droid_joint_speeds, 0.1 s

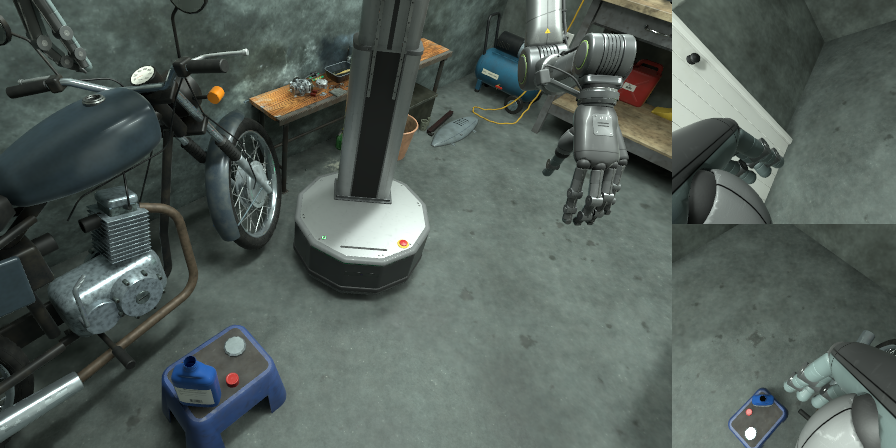R joints 56 50 59 51 -110 30, 724 -527 1253, -32 47 -82, 78 -35 -51, 114, tips 18 -13 147, 25 124 148, 5 125 149, -15 125 145, -33 123 122. L joints 30 12 95 8 -87 9, 729 265 1022, 0 0 -100, -100 0 0, 114, tips 18 13 147, 25 -124 148, 5 -124 149, -15 -125 145, -33 -123 122. Torso joints 915. Camera 1373 -192 1527, -71 4 -70, -3 100 9

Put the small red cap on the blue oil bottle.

[0.04, -0.58, 0.09, -0.99, -0.01, 0.28, 0.00, 0.000, 0.000, 0.000, 0.000, 0.000, 0.000, 0.000, 0.000, 0.000, 0.000, 0.000, 0.000, 0.000, 0.000, 0.000, 0.00, -0.01, 0.01, -0.01, -0.01, 0.00, 0.00, 0.000, 0.000, 0.000, 0.000, 0.000, 0.000, 0.000, 0.000, 0.000, 0.000, 0.000, 0.000, 0.000, 0.000, 0.000, 0.000]
